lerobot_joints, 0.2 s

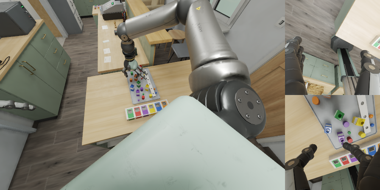R joints 112 40 -128 93 -67 16 -84, 559 -299 1053, -3 -1 -100, -71 -70 3, 59, tips 0 -46 145, 23 103 129, 0 31 146, -23 102 130. L joints 143 41 -131 110 -76 35 -121, 491 269 1253, 0 0 -100, 0 -100 0, 126, tips 0 76 145, 23 -74 147, 0 -74 147, -23 -74 147. Torso joints 865. Base. Head -38 57. Camera 111 -43 1578, 43 -34 -84, -62 -79 0
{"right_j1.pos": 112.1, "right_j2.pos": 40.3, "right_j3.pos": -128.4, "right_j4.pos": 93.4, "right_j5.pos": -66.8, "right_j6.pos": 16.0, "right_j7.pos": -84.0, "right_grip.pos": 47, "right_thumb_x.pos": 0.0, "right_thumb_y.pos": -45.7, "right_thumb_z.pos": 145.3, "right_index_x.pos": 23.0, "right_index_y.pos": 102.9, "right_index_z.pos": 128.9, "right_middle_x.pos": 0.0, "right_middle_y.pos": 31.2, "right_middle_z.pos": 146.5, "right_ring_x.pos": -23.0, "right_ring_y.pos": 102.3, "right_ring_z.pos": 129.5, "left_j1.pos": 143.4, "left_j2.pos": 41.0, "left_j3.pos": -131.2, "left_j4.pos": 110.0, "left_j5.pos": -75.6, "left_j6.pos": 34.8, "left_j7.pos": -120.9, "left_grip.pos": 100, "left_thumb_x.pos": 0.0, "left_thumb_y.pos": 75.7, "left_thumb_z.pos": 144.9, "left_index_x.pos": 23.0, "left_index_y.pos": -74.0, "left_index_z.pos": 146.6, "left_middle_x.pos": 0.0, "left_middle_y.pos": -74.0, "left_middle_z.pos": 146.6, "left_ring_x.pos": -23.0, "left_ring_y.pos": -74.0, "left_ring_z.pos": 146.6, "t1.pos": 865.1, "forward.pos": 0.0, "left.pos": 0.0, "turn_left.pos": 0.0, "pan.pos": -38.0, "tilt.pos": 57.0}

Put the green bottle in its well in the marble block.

{"right_j1.pos": 107.3, "right_j2.pos": 42.6, "right_j3.pos": -128.6, "right_j4.pos": 90.6, "right_j5.pos": -64.6, "right_j6.pos": 11.7, "right_j7.pos": -113.9, "right_grip.pos": 39, "right_thumb_x.pos": 0.0, "right_thumb_y.pos": -36.6, "right_thumb_z.pos": 145.3, "right_index_x.pos": 23.0, "right_index_y.pos": 103.1, "right_index_z.pos": 129.2, "right_middle_x.pos": 0.0, "right_middle_y.pos": 28.3, "right_middle_z.pos": 146.5, "right_ring_x.pos": -23.0, "right_ring_y.pos": 101.6, "right_ring_z.pos": 129.8, "left_j1.pos": 143.4, "left_j2.pos": 41.0, "left_j3.pos": -131.2, "left_j4.pos": 110.0, "left_j5.pos": -75.6, "left_j6.pos": 34.8, "left_j7.pos": -120.9, "left_grip.pos": 100, "left_thumb_x.pos": 0.0, "left_thumb_y.pos": 75.7, "left_thumb_z.pos": 144.9, "left_index_x.pos": 23.0, "left_index_y.pos": -74.0, "left_index_z.pos": 146.6, "left_middle_x.pos": 0.0, "left_middle_y.pos": -74.0, "left_middle_z.pos": 146.6, "left_ring_x.pos": -23.0, "left_ring_y.pos": -74.0, "left_ring_z.pos": 146.6, "t1.pos": 865.5, "forward.pos": 0.0, "left.pos": 0.1, "turn_left.pos": 0.0, "pan.pos": -38.0, "tilt.pos": 57.0}
